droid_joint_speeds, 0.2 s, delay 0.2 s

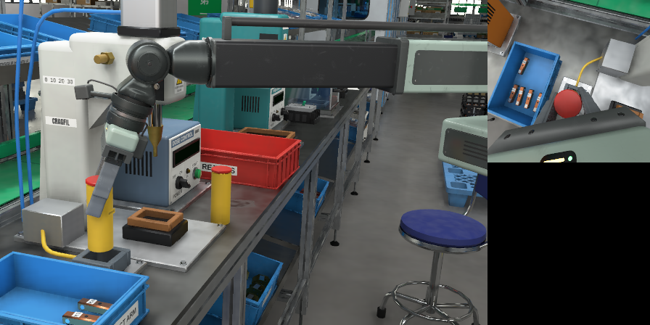R joints -77 307 0 -69 0, 259 894 126, 8 35 -93, 97 -22 0, 45. Torso joints 738. Camera -647 1094 460, 85 -45 -27, -46 -89 4

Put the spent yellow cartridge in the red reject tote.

[0.00, -0.001, 0.00, 0.00, 0.01, 0.68, 0.100]
